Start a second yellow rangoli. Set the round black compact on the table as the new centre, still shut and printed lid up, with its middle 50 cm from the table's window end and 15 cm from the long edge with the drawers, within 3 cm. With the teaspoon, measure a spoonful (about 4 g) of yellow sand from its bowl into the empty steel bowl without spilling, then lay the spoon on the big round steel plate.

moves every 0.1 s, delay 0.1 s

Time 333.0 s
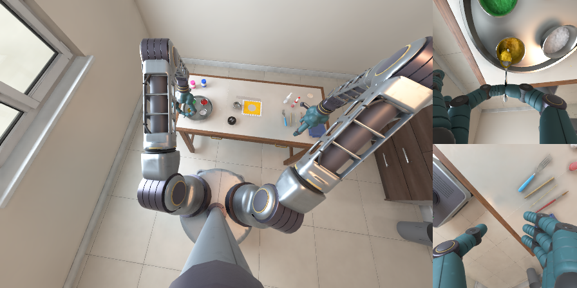C569 R658737373500600500574500567096t500437732i537560734m500561735r463560735e616563317 L439763418489594468595501470000t500515707i537346714m500491710r463345714e453597371

L502512503494501503500
L501509502502501500500
L500506501507501498500
L500505501509500497500
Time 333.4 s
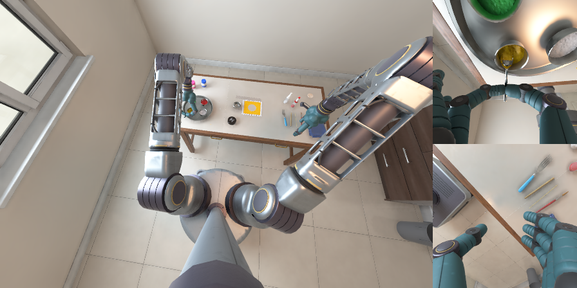C569 R658737373500600500574500567096t500437732i537560734m500561735r463560735e616562316 L439767419485589457595501469000t500515707i537346714m500491710r463345714e456611375

L500505500512500497500
L499503499514500496500
L499501496517500495500
L499502494519499494500
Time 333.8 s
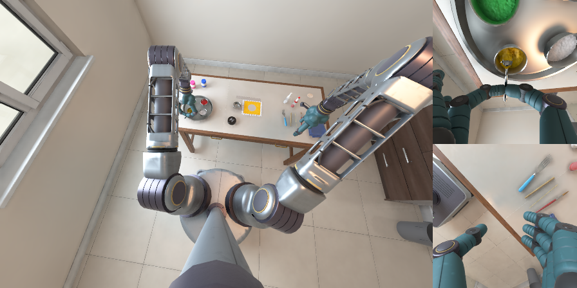C569 R658737373500600500574500567096t500437732i537560734m500561735r463560735e616563317 L439770420489595472595502469000t500515707i537346714m500491710r463345714e454600372

L499503493520499493500
L499503493519500493500
L499503494519500493500
L499502494519500493500
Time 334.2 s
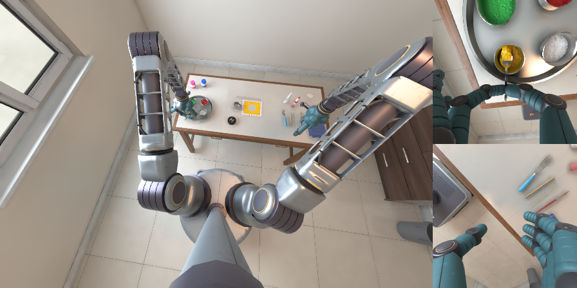C569 R658737373500600500574500567096t500437732i537560734m500561735r463560735e616563317 L440772420497600498595502469000t500515708i537346714m500491710r463345714e446586367

L499499494519499493500
L500497495519499493500
L500494496519500493500
R500498499 L500493497517500493500
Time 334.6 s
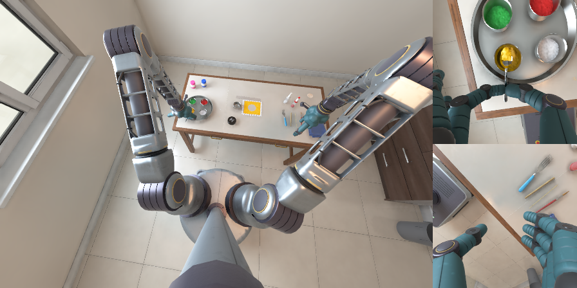C569 R658737374500600500574500567096t500437732i537560734m500561735r463560735e616563317 L441772419505597525595503470000t500515708i537346714m500491710r463345714e432581362

L500493499513500494500
L500495499507500495500
L500498500503500497500
hold
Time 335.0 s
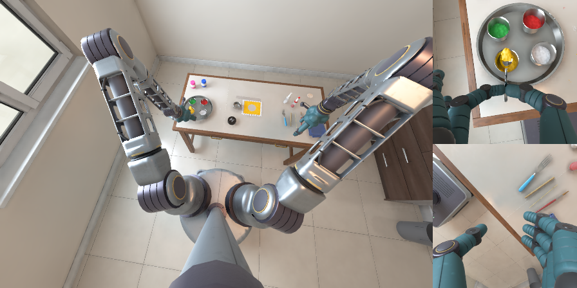C569 R659737374500600500574500567096t500437732i537560734m500561735r463560735e616563317 L441769419511590543595502470000t500515708i537346714m500491710r463345714e418583359

L500499500
hold
L500498499
hold
